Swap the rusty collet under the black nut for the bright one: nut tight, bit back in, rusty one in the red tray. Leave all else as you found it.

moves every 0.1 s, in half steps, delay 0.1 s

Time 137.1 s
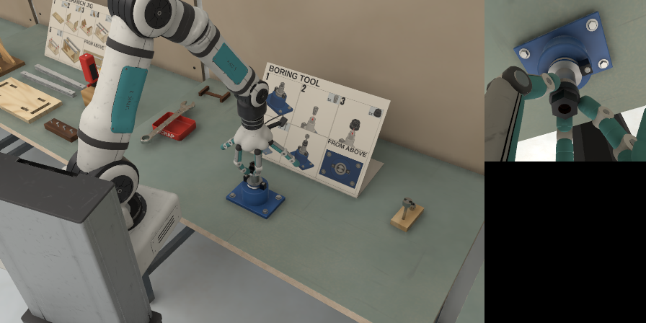C540 R497731516500600500466500406029t500478647i613463629m513518646r486518647l387463629e449591471

R501498498500396500500i494502505l507502506
R499498498501394498500i494502505l506502505
R499496498500394500500i494502505l506502505
R501496496500394500500i494502504l506502504
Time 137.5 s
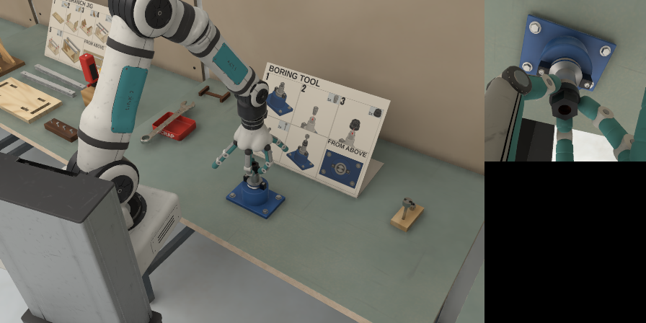C540 R497731516500600500538500407027t500479646i606466635m512517646r486518646l395466636e449591471

R501498496500394500500i494502504l504501503
R501498498502396501500i494502504
R501498498502396501500i493502504m495494497l503501502
R502498499500394500500i493502504l501500501
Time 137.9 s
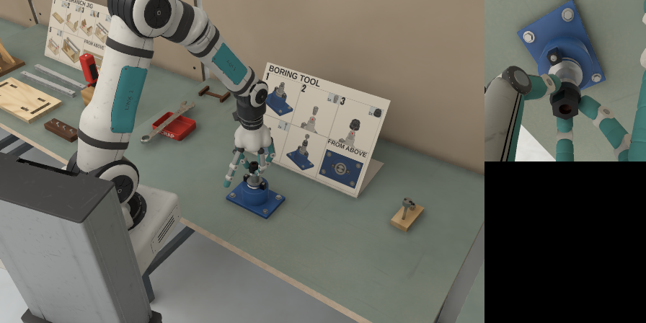C540 R497731516500600500592500461027t500479646i599468640m513517646r487518646l400467640e449591470

R502496499500394500500
R501498498500396500500i495502503l500501500
R501498498501396498500
R502498499501394498500
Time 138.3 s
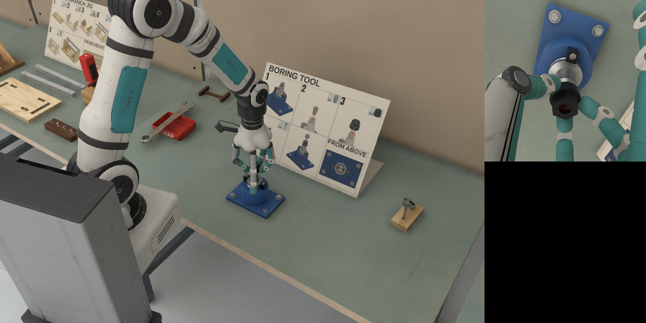C540 R497731516500600500589500545027t500479646i591470644m512518646r487517646l402468641e449591470

R502498499500394500500r507494496l502500501
R502498499500394500500
R501498498500394500500
R501496498500396500500m495493496l502501501
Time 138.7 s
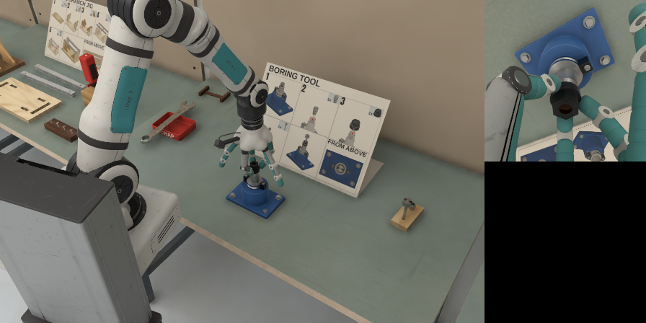C540 R497731516500600500541500591027t500479646i590471645m513517646r487517646l403469642e449591470

R501498498500396500500
R501498498500394500500
R501498498500394500500l502501501
R501498498500396500500
